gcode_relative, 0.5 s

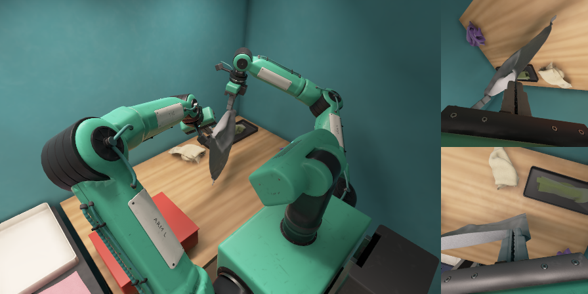R 598 -339 316, 16 8 -98, 42 -91 0, 2. L 516 -146 320, 16 -64 -75, 62 66 -43, 2. Base. Camera -63 374 841, 56 -56 -61, -69 -72 3

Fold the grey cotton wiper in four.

T1 G91 G1 X-2.3 Y-11.1 Z13.7 A3.6 B0.4 C-15.8 S3.2
T2 G91 G1 X58.6 Y6.3 Z14.3 A4.2 B-14.0 C-19.6 S2.5
